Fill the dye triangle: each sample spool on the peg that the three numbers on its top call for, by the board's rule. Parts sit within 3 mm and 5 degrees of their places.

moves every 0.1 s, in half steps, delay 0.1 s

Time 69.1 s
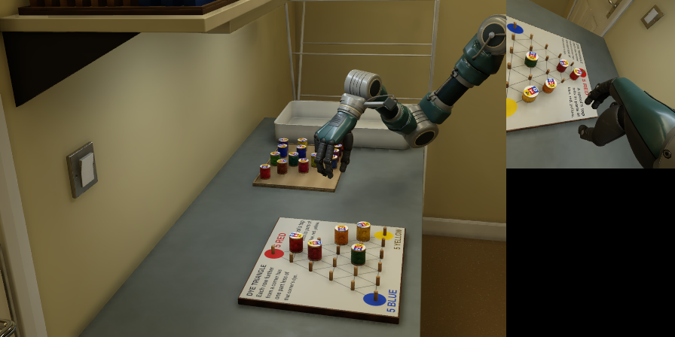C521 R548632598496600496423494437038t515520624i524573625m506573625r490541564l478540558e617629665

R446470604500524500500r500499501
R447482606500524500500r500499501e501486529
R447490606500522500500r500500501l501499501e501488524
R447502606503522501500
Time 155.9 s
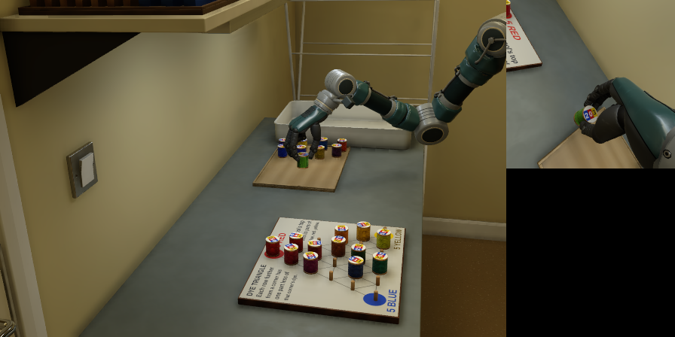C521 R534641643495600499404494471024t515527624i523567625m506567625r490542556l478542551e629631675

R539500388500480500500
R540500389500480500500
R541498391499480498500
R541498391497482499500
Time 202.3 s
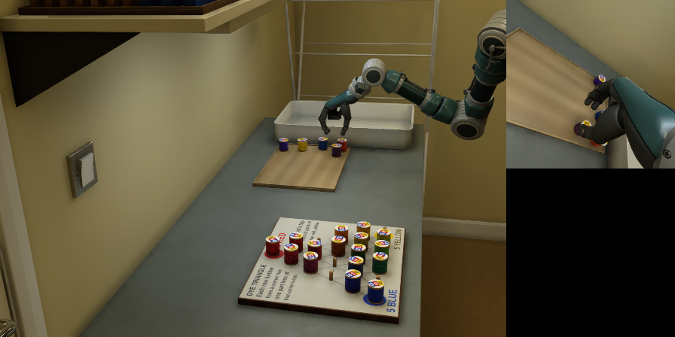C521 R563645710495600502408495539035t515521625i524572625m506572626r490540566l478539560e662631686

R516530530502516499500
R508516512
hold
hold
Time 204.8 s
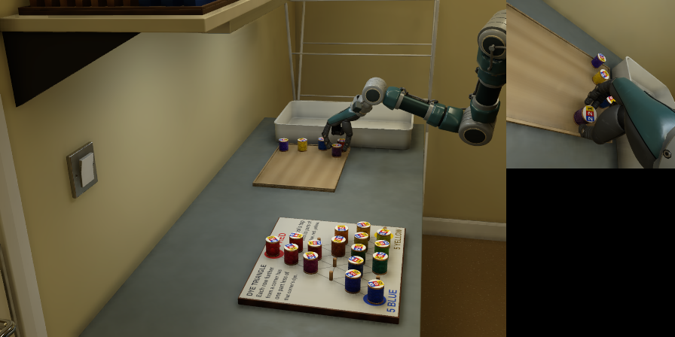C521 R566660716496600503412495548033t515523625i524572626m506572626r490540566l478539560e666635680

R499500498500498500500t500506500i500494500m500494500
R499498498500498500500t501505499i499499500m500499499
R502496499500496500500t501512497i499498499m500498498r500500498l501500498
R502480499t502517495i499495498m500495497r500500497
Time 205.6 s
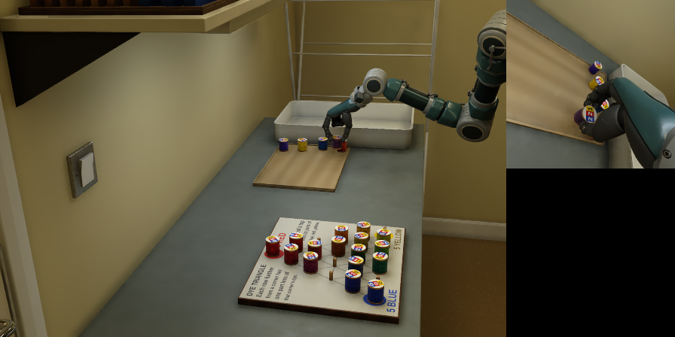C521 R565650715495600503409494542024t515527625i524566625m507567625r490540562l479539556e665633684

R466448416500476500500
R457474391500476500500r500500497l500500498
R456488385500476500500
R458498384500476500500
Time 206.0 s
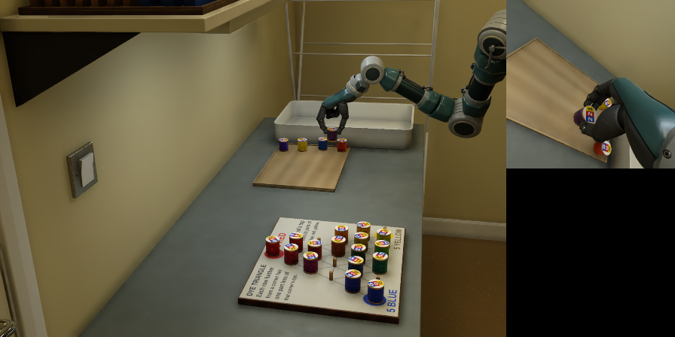C521 R560641702495600502404494528024t515527625i524566625m507567625r490540560l479539554e660630687

R459500386500476500500r500501498l500501499
R459500386498476501500
R461498385498476501500
R464498383500476500500t500515496r499501499l500501499
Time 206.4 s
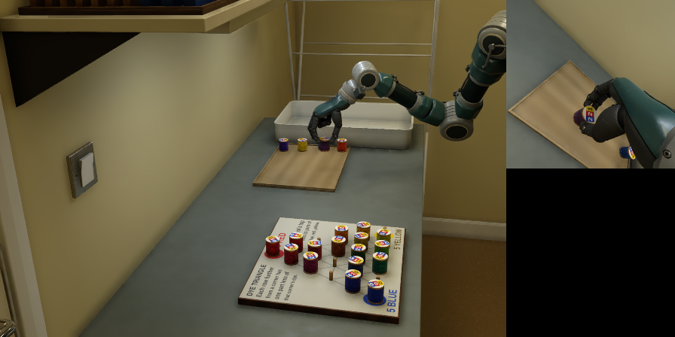C521 R551641676494600501401494510024t515527625i524566625m507567625r491540557l479540552e651632685

R469498383500476500500
R469498383500476500500
R472498384498476501500r500502499l500501499
R475500382498476501500
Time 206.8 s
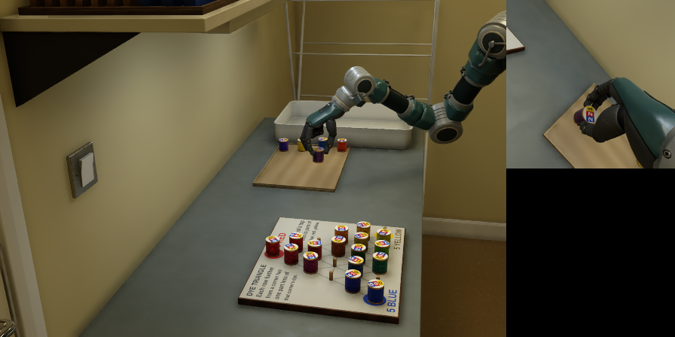C521 R544641653495600501400495494024t515527624i524566625m507567625r490541556l478541551e641632681

R480500382498476501500
R481498381500476500500
R486498381500476500500
R488498380498476501500
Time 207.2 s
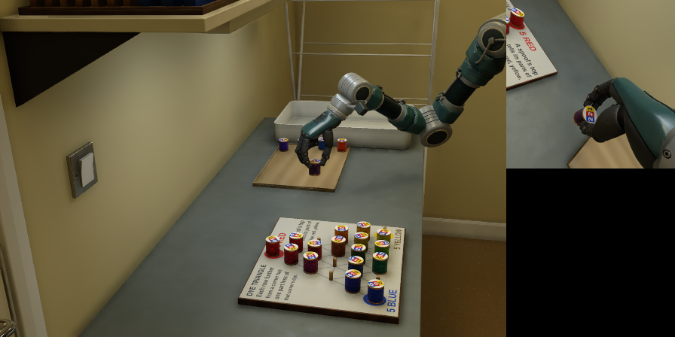C521 R539641629495600500403495477024t515527624i524566625m507567625r490543556l478542551e630632674

R492498380498476501500
R495498381498476501500
R499498381498476501500
R501498380498476501500
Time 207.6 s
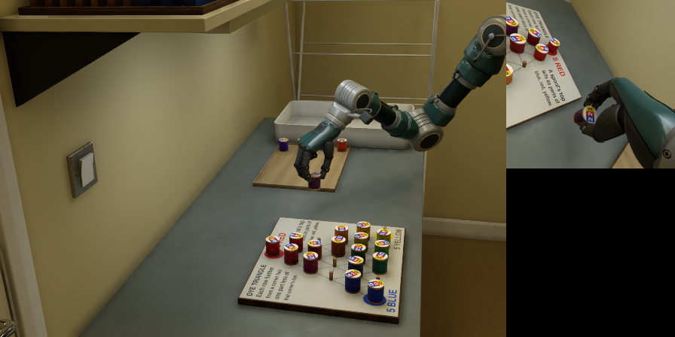C521 R538641605495600499408495461024t515527624i524566625m507567625r490543556l478542551e620631664

R504498381500476500500
R506498380500476500500
R508498381498476501500
R511498382498476501500
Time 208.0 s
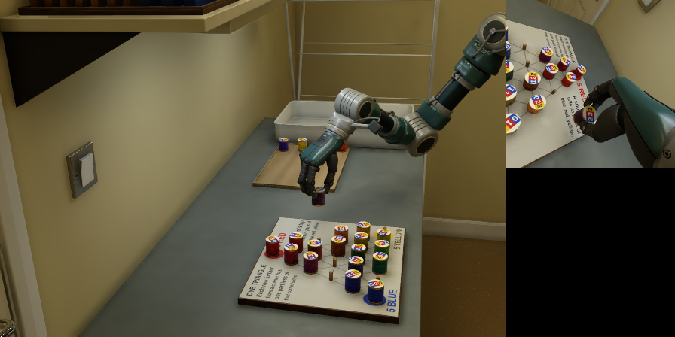C521 R538641581496600498416495447024t515527624i524566625m507567625r490543556l478542551e612630651

R513498381498476501500
R513498381498476501500
R514498383498476501500
R515498393500476500500
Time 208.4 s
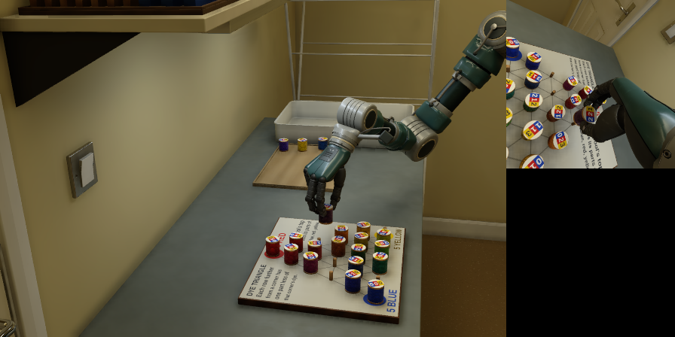C521 R540641557496600497426495433024t515527624i524566625m507567625r490543556l478542551e608628636

R515500407500476500500
R512502431498482501500
R508504455498486501500
R505502479
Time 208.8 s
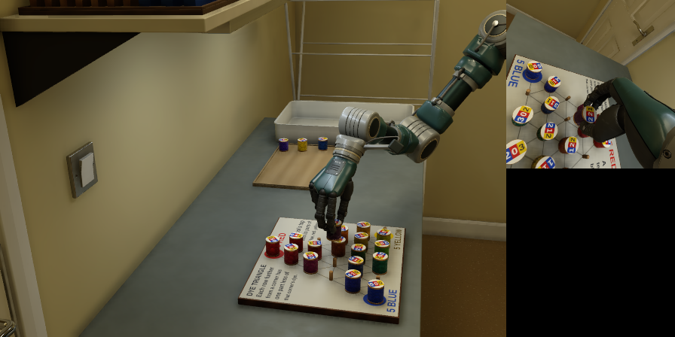C521 R542642540496600496436495423024t515527624i524566625m507567625r490543556l478542551e605624623

hold
hold
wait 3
R505500502
hold
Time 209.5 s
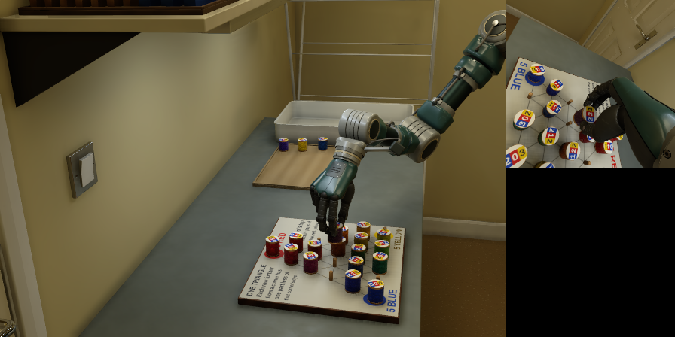C521 R542642538496600496438495422024t515527624i524566625m507567625r490543556l478542551e605623622

R505498502
hold
hold
Rt502515496i499493499
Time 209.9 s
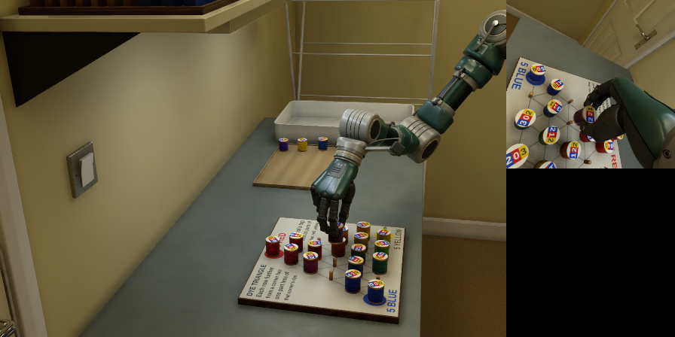C521 R543642539496600496438495422024t515527624i524566625m507567625r490543556l478542551e605624622

R503508501
R500526500
R500542500
R502544499
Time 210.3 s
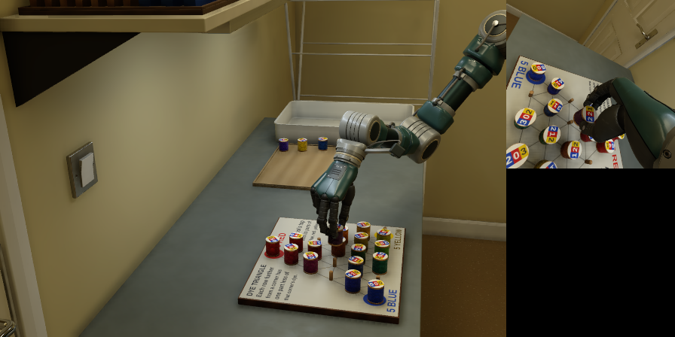C521 R543644539496600496438495422024t515527625i524566626m507567625r490543556l478542551e605624622

R504540500
R504536500
R503530501
R503526501
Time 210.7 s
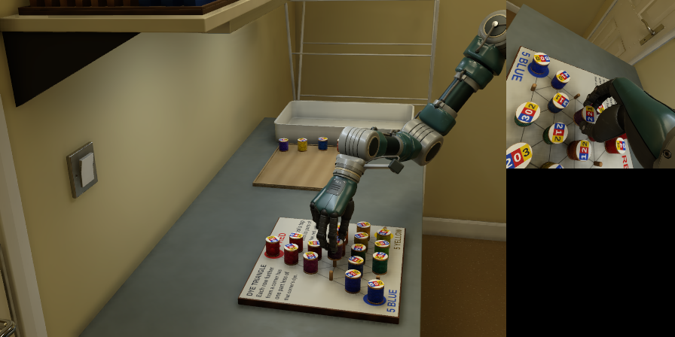C521 R543653539497600496438495422024t515527625i524566626m507567625r490543556l478542551e607626623

R503522501
R504516500
R503508501
hold
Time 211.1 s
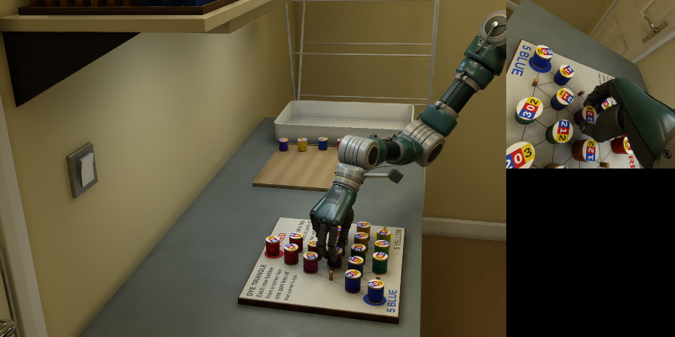C521 R542657539496600496438495422024t515527625i524566626m507567625r490543556l478542551e609627623

R502500499
hold
hold
Rt501512497i499494498m499495498
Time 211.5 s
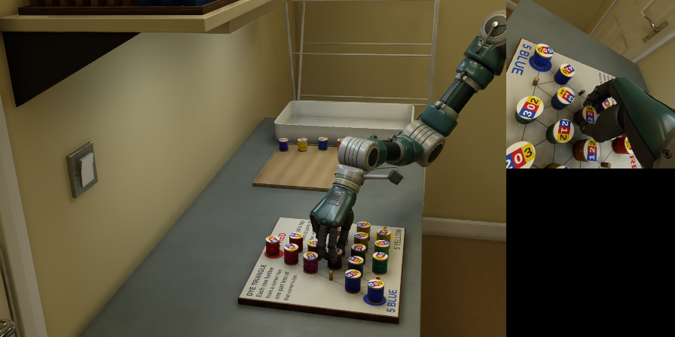C521 R542658539496600496438495422024t515527625i524566626m507567625r490543556l478542551e609627623

R504500500500502500500t500504499i500498499m500498499
Rt500499500i500501500m500501500
R503496501500502500500t500499500i500501500
R503480501t500498500i500502500m500502500
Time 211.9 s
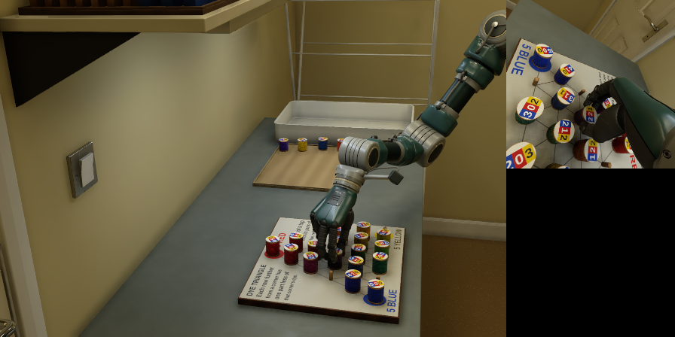C521 R542658539496600496437495423026t515526625i525567625m506568625r490543556l478542551e609627623

R502458504500502500500t500498500i500502500m500502500
R500432518500508500500t500496500i500505500m500505500r500500501l500500501
R500420538500516500500i499504500m500503500r500498504l500498504
R497428572500520500500t500498500i499502500m500501500r500497505l501497504
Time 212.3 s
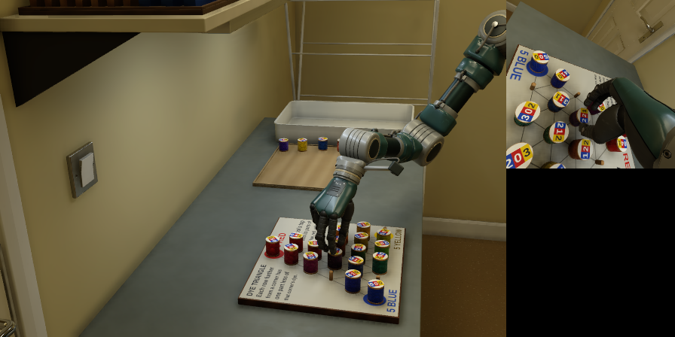C521 R542651540497600496435495424032t515523625i525570626m506571625r490543556l478542551e608626623

R495448599500522500500r500499506l500499504
R493466616500522500500r500500503l501500502
R492476619500522500500r500500502l501500502
R492480619502520499500r500500502
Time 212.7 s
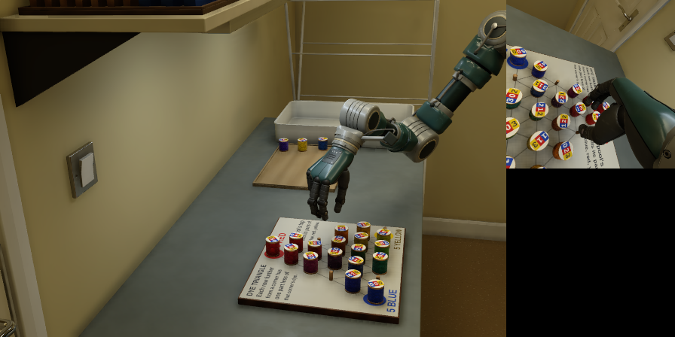C521 R541640557496600496425494434035t515521625i524572626m506572625r490541562l478540556e607627634

R492482619502520499500r500500502l500500502
R493484621502520499500r500500502l500500502
R493486621500522500500r500500502
R493486621500522500500l500500502e524500564
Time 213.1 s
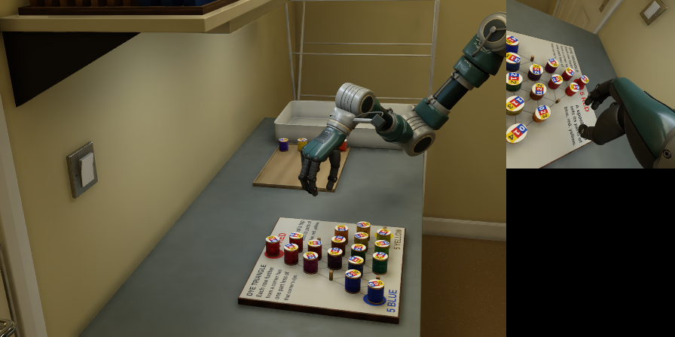C521 R539637578496600497417494444035t515521625i524572626m506572625r490541564l479539558e610628650

R493486621503522501500e526500559
R493488621503522501500
R491490622502520499500
R491492622500520500500
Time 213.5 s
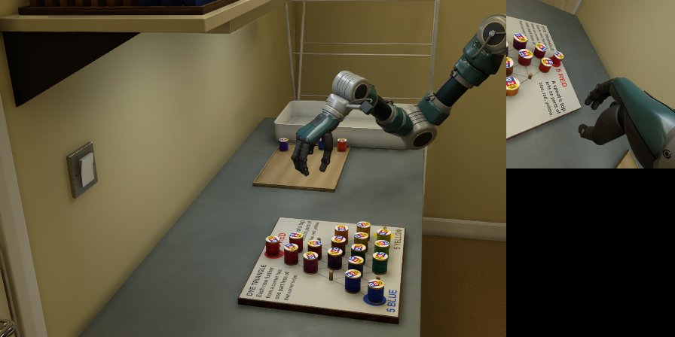C521 R536634606495600498409494459035t515521625i524572626m506572625r490541566l478539560e615629663

R491494622500522500500
R493496621500522500500
R493498621502522499500
R493498621502520499500
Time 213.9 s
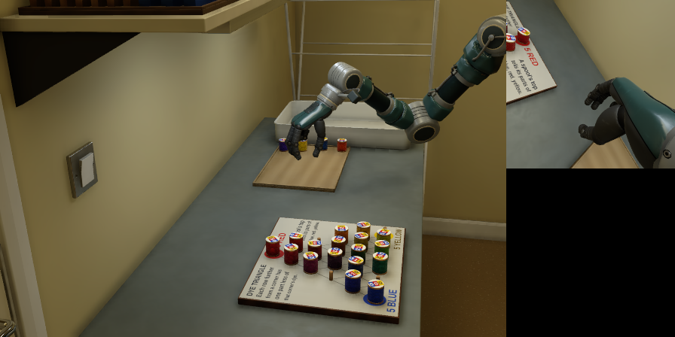C521 R533633630495600498404494473035t515521625i524572626m506572625r490541566l478539560e621628673

R493500621503520501500
R493504621501522502500
R493506621500522500500
R493506621500522500500
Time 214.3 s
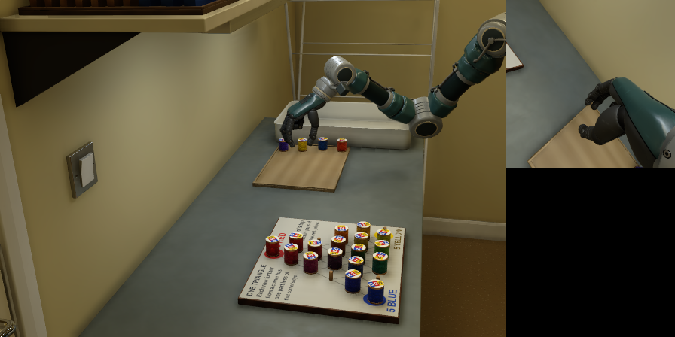C521 R531633655494600499401494487035t515521625i524572626m506572625r490541566l478539560e626627680

R490506620502522499500
R492510619503522501500
R492512619503520501500
R493514621501520502500
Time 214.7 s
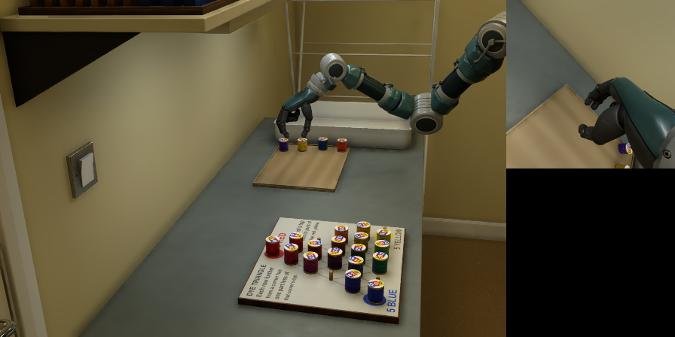C521 R529635679495600500400495502035t515521625i524572626m506572625r490541566l478539560e628625684

R493514621500522500500
R492514619500522500500
R492516619503522501500
R492518619503522501500
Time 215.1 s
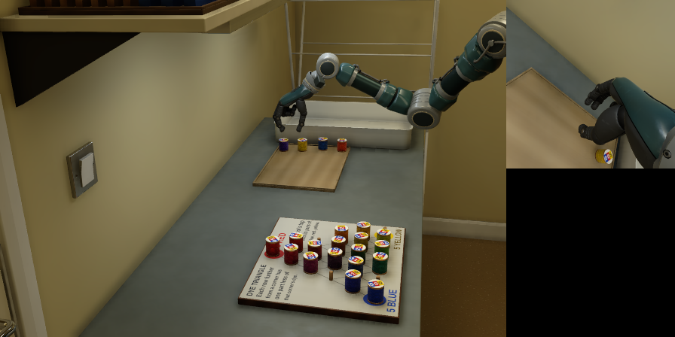C521 R526638704495600500402495517035t515521625i524572626m506572625r490541566l478539560e628622688

R492522615503522501500
R493530600500522500500
R495540581500520500500
R497540551503518501500
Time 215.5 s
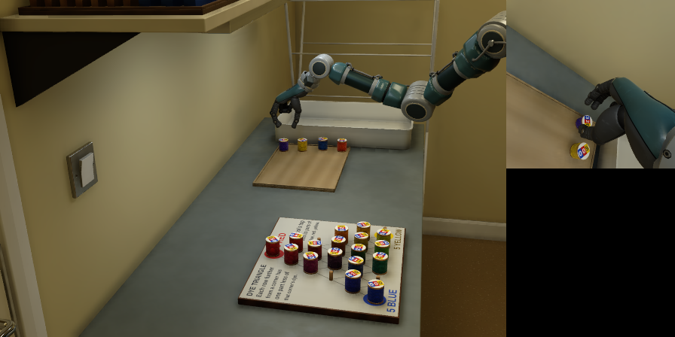C521 R524643727495600501405495531035t515521625i524572626m506572625r490541566l478539560e625617691

R499534525503512501500
R500520504
R502506499500502500500
hold
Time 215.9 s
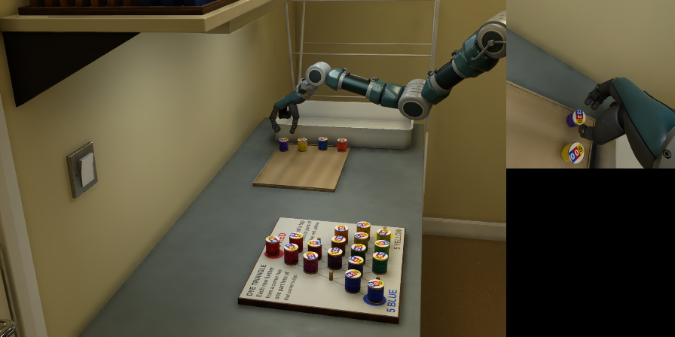C521 R524650734495600502408495539035t515521625i524572626m506572625r490541566l478539560e623616691

hold
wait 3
R500498496
hold
hold
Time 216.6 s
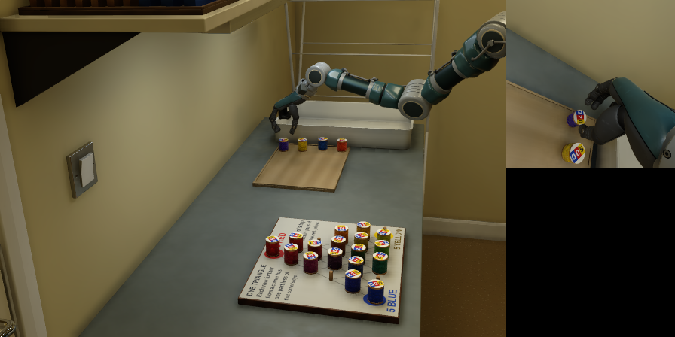C521 R523650734495600502408495539035t515521625i524572626m506572625r490541566l478539560e623616691

hold
R501516502t500499500i500501500m500502500
R499532503
R499542503
R500538500t500499500
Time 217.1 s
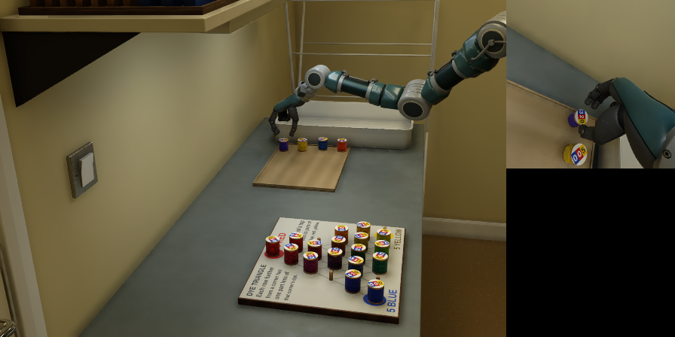C521 R523653734496600502408495540037t515521625i524573626m506573625r490541566l478539560e622616690

R504530498
R504520498
hold
hold
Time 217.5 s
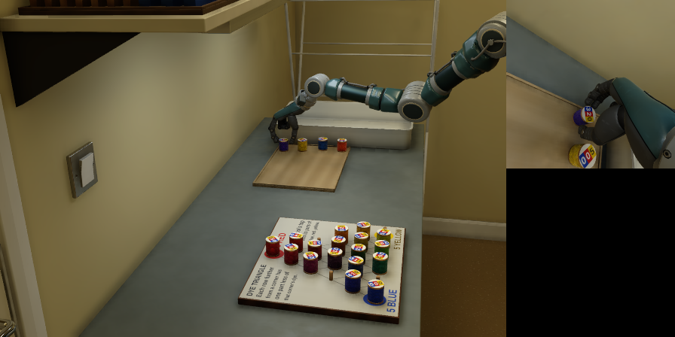C521 R523659735495600502408495539038t515520625i524573626m506574625r490541566l478539560e622617689

hold
Rt500504500i500496500m500497500
Rt500509500i500491500m500491500
R503498496501498502500t500506500i500494500m500494500
Rt501506499i500497499m500497499r500500499l501500499
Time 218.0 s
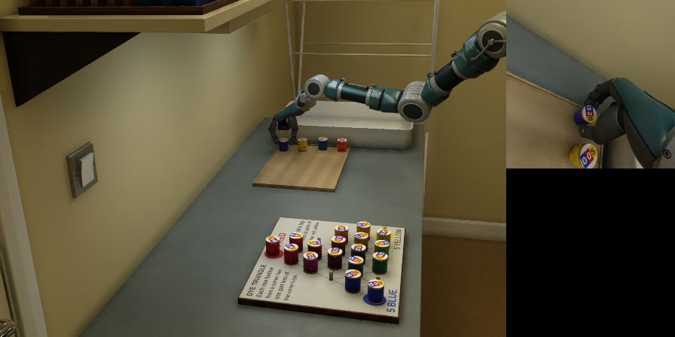C521 R523660735495600502408495540030t515524625i524569626m506570625r490541566l478539560e622617689

R504500498500496500500t501510497i499496498m500497498r500500497l501500497
R502496499t502515496i499493498m500495498
R502478499t501513496r500500497l501500497
R502456499t501513497i499492498m500494498r500500497
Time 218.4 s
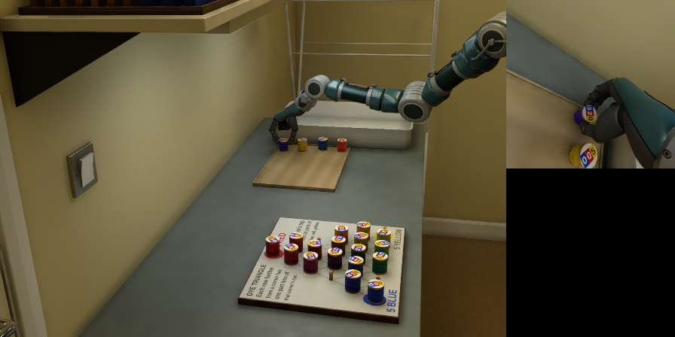C521 R523660735495600502407495538025t515527624i524568625m506568625r490541563l479539557e622617689

R502426499500494500500r500500497l500500498
R503408494500488500500r500500497l500500498
R503406467500484500500
R507426435500482500500t501511498i499493499m499496499r500501497l500501498
